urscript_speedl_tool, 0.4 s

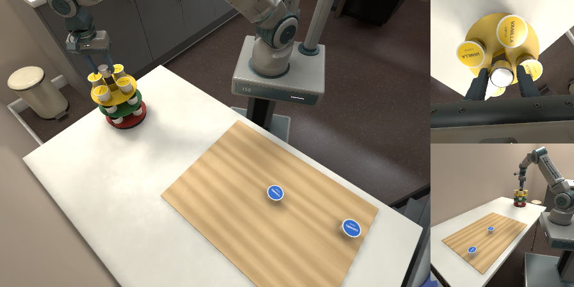R -391 506 633, -1 100 1, -99 -1 -13, 44. Base. Camera 743, -2 84 54, 100 3 0

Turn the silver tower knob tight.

speedl(in_tool([0.001, 0.000, 0.001, 0.00, 0.00, 1.63]), a=5)
rq_move(255)
set_base([0.000, 0.000, 0.000])
